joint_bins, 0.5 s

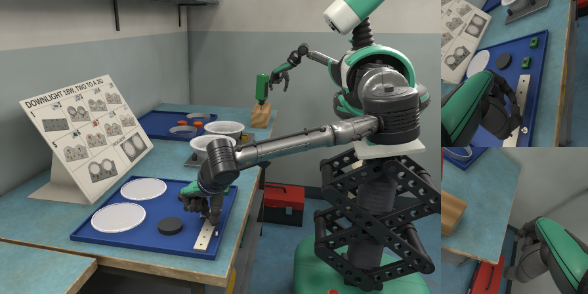R joints 141 124 -108 122 -106 75 -172, 383 -518 899, 1 -1 -100, 99 -17 1, 35, tips 15 13 125, 15 81 125, 6 43 74, -10 40 66, -22 39 59. L joints 105 92 -104 73 131 -68 -80, 444 558 796, -1 0 -100, -65 76 0, 0, tips 18 -35 106, 19 -54 108, 7 -44 65, -10 -42 58, -22 -41 53. Torso joints 158. Base. Camera 263 1178 1229, 22 -91 -36, -97 -24 0

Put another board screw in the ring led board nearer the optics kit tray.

128 128 128 128 128 128 128 93 128 128 128 128 128 128 128 128 128 128 128 128 128 128 128 129 129 130 129 126 126 130 0 128 128 128 128 128 128 128 128 128 128 128 128 128 128 128 128 128 128 128
